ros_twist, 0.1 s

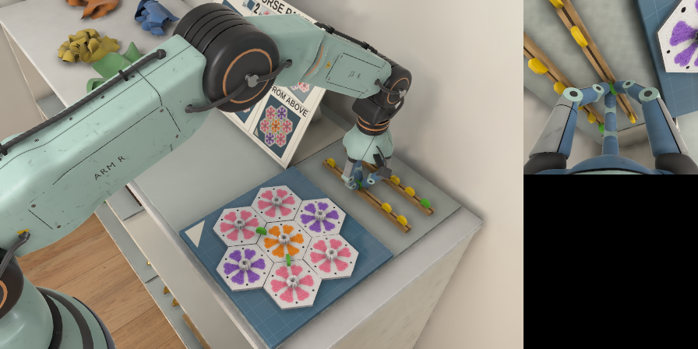R 643 -14 37, 0 0 -100, -52 86 0, 6, tips 0 -10 146, 12 7 147, -8 4 146. Base. Camera 74 -425 776, 41 54 -73, 79 -61 -1

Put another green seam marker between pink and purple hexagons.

twist: {linear: {x: 0.000, y: 0.001, z: 0.052}, angular: {x: 0.00, y: 0.00, z: 0.00}}
gripper: {position: 0.000}
thumb: {thumb_x: 0.000, thumb_y: 0.018, thumb_z: -0.010}
index: {index_x: -0.011, index_y: -0.004, index_z: -0.004}
middle: {middle_x: 0.000, middle_y: 0.000, middle_z: 0.000}
cmd_vel: {linear: {x: 0.000, y: 0.000}, angular: {z: 0.00}}
